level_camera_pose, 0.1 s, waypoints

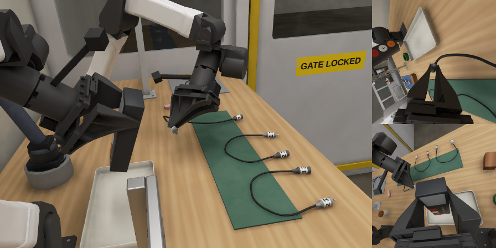R -104 193 445, 70 65 31, 19 26 -95, 55. L -51 311 622, -34 72 -61, 46 69 56, 13. Camera 1255, -3 45 89, 100 6 0
R474548361570565531519526405055 L487578406466572439546569556013

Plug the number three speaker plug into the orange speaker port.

R474548360574560531527515405050 L478576402454562436546578542008
